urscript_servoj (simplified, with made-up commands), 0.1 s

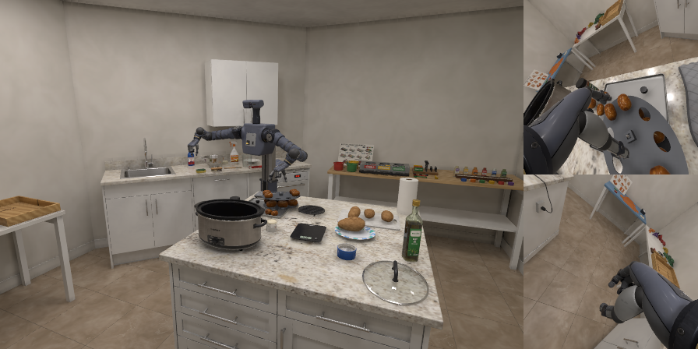R joints 64 69 -54 117 69 -72 30, 520 -290 288, 0 -1 -100, 97 26 0, 22, tips 15 21 124, 15 73 126, 7 43 74, -10 40 66, -21 39 59. L joints -8 64 31 78 92 -83 -57, 416 596 193, 2 -2 -100, -82 57 -3, 96, tips 15 10 124, 24 -103 125, 6 -103 125, -10 -40 66, -21 -39 59. Torso joints 866. Base. Camera 1972 1981 715, -69 -69 -22, -71 71 0
right: servoj([1.1093, 1.2029, -0.9341, 2.0372, 1.1969, -1.2623, 0.5209])
right: rq_move(197)
right: set_thumb([0.015, 0.021, 0.124])
right: set_index([0.015, 0.073, 0.126])
right: set_middle([0.007, 0.043, 0.074])
right: set_ring([-0.010, 0.040, 0.066])
right: set_little([-0.021, 0.039, 0.059])
left: servoj([-0.1427, 1.1205, 0.5428, 1.3562, 1.6136, -1.4563, -0.9985])
left: rq_move(0)
left: set_thumb([0.015, 0.010, 0.124])
left: set_index([0.024, -0.103, 0.125])
left: set_middle([0.006, -0.103, 0.125])
left: set_ring([-0.010, -0.040, 0.066])
left: set_little([-0.021, -0.039, 0.059])
set_torso([0.866])
set_base([0.000, 0.000, 0.0000])

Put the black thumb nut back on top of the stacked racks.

right: servoj([1.1078, 1.2031, -0.9348, 2.0370, 1.1959, -1.2603, 0.5209])
right: set_middle([0.007, 0.043, 0.075])
right: set_little([-0.022, 0.039, 0.059])
left: servoj([-0.1548, 1.0944, 0.4963, 1.5332, 1.5594, -1.3860, -0.8230])
left: rq_move(46)
left: set_thumb([0.015, -0.002, 0.124])
left: set_index([0.024, -0.091, 0.125])
left: set_middle([0.006, -0.090, 0.125])
left: set_ring([-0.010, -0.040, 0.065])
set_base([0.000, 0.000, 0.0005])
